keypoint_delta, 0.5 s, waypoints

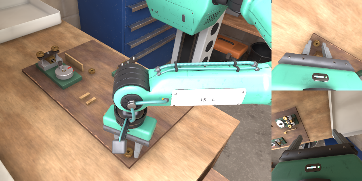R -410 233 842, 0 100 0, -68 0 73, 110. L 6 481 312, -1 100 0, -93 -1 37, 38. Camera 518, 3 67 74, 100 -5 0

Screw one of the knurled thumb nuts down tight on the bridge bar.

R500500500 L500510500
